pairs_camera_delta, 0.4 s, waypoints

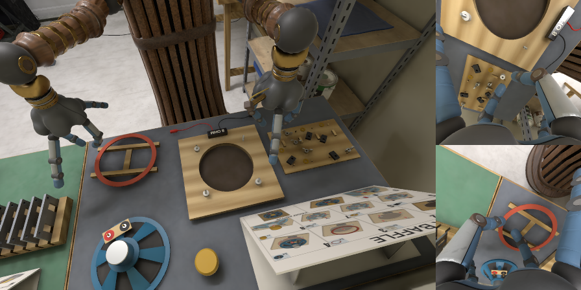R -407 -7 660, 4 55 83, 99 9 -10, 24, tips 0 -22 179, 146 0 158, 0 22 178, -146 0 158. L 164 -70 656, 3 56 83, -99 -8 9, 24, tips 0 22 178, 145 0 158, 0 -22 179, -146 0 158. Base. Camera 621, -4 -56 -83

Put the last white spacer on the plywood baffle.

R: position x=+0 y=+0 z=+0 grip=-1 index index_x=+0 index_y=+0 index_z=+0 middle middle_x=+0 middle_y=+0 middle_z=+0 ring ring_x=+0 ring_y=+0 ring_z=+0 | L: position x=+37 y=-1 z=+10 rotation rx=+0.1 ry=-2.1 rz=-4.0 grip=+1 thumb thumb_x=+0 thumb_y=-1 thumb_z=+0 index index_x=+0 index_y=+0 index_z=+0 middle middle_x=+0 middle_y=+0 middle_z=+0 ring ring_x=+0 ring_y=+0 ring_z=+0 | base forward=+0 left=+0 turn_left=+0.0
